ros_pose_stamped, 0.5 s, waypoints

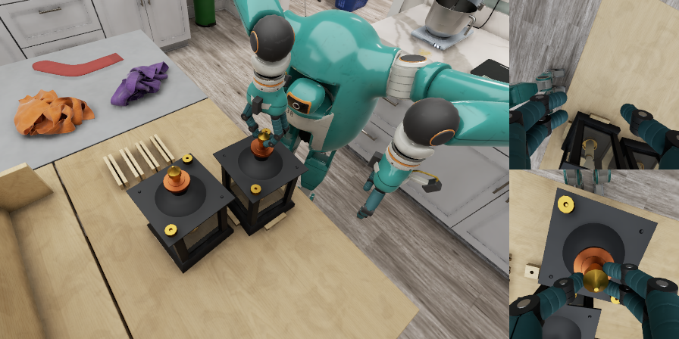R 421 3 302, -1 2 -100, 2 100 2, 18, tips 0 -18 145, 12 18 146, -12 16 146. L 422 277 267, 0 0 -100, 100 0 0, 59, tips 0 38 145, 12 -38 147, -12 -37 147. Base. Camera 827 197 770, -53 -27 -80, -53 85 7
right_pose: {position: {x: 0.4209, y: 0.0030, z: 0.3018}, orientation: {x: -0.009, y: -1.000, z: -0.011, w: 0.005}}
right_gripper: {position: 0.0182}
right_thumb: {thumb_x: 0.0000, thumb_y: -0.0183, thumb_z: 0.1449}
right_index: {index_x: 0.0115, index_y: 0.0175, index_z: 0.1461}
right_middle: {middle_x: -0.0115, middle_y: 0.0165, middle_z: 0.1463}
left_pose: {position: {x: 0.4218, y: 0.2772, z: 0.2672}, orientation: {x: 0.708, y: 0.706, z: 0.001, w: 0.001}}
left_gripper: {position: 0.0591}
left_thumb: {thumb_x: 0.0000, thumb_y: 0.0384, thumb_z: 0.1451}
left_index: {index_x: 0.0115, index_y: -0.0381, index_z: 0.1466}
left_middle: {middle_x: -0.0115, middle_y: -0.0375, middle_z: 0.1467}
base: {forward: 0.0000, left: 0.0000, turn_left: 0.000}

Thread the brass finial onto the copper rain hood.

right_pose: {position: {x: 0.4209, y: 0.0030, z: 0.3038}, orientation: {x: 0.105, y: -0.995, z: -0.001, w: -0.002}}
right_gripper: {position: 0.0280}
right_thumb: {thumb_x: 0.0000, thumb_y: -0.0239, thumb_z: 0.1453}
right_index: {index_x: 0.0115, index_y: 0.0232, index_z: 0.1467}
right_middle: {middle_x: -0.0115, middle_y: 0.0226, middle_z: 0.1469}
left_pose: {position: {x: 0.4232, y: 0.2765, z: 0.2677}, orientation: {x: 0.712, y: 0.702, z: 0.002, w: 0.001}}
left_gripper: {position: 0.0595}
left_thumb: {thumb_x: 0.0000, thumb_y: 0.0391, thumb_z: 0.1449}
left_index: {index_x: 0.0115, index_y: -0.0387, index_z: 0.1464}
left_middle: {middle_x: -0.0115, middle_y: -0.0379, middle_z: 0.1467}
base: {forward: -0.0002, left: 0.0004, turn_left: 0.000}
